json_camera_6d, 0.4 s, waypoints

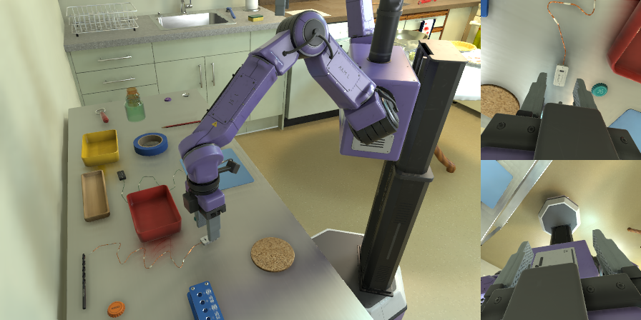R 129 -470 1081, 1 83 56, 23 -55 80, 94. L -76 159 823, 2 83 56, -57 -45 69, 43. Base. Camera 635, -1 -83 -56
{"right": {"position": [0.129, -0.470, 1.081], "rotation": [-0.974, -0.121, 0.191, 0.225, -0.549, 0.805], "gripper": 0.094}, "left": {"position": [-0.076, 0.159, 0.823], "rotation": [-0.823, 0.329, -0.463, -0.567, -0.451, 0.689], "gripper": 0.043}, "base": [0.000, 0.000, 0.000]}

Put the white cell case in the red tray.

{"right": {"position": [0.130, -0.470, 1.081], "rotation": [-0.974, -0.121, 0.190, 0.225, -0.549, 0.805], "gripper": 0.094}, "left": {"position": [-0.075, 0.180, 0.838], "rotation": [-0.823, 0.323, -0.467, -0.568, -0.455, 0.686], "gripper": 0.043}, "base": [0.000, 0.000, 0.000]}
